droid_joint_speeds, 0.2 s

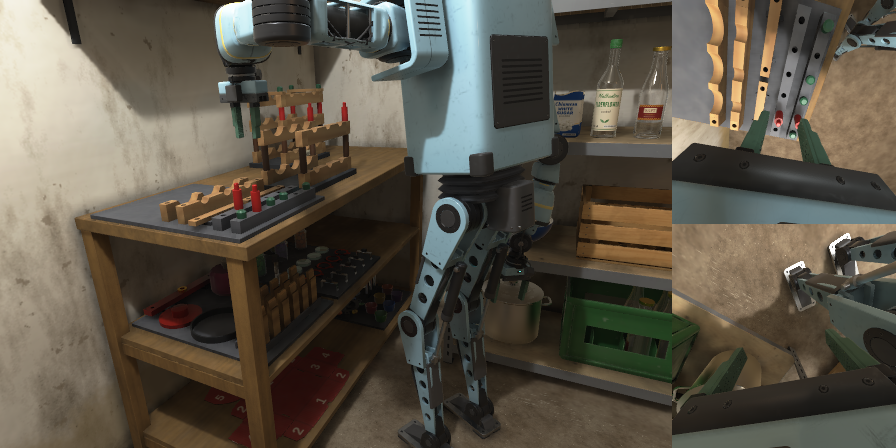R joints -10 17 -44 40 -163 8 -132, -27 -262 432, 6 13 -99, 30 94 14, 110. L joints 86 106 -79 124 93 -87 -48, 246 513 1056, 1 -1 -100, -91 -41 0, 41. Torso joints 516. Base. Camera -734 999 1172, 76 -57 -32, -61 -79 -4

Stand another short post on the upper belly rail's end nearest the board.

[-0.02, 0.02, 0.07, 0.09, -0.05, 0.03, 0.00, 0.00, -0.13, 0.30, -0.31, -0.28, -0.11, 0.41, -0.58, 0.63, -0.010, 0.000, 0.000, 0.00]
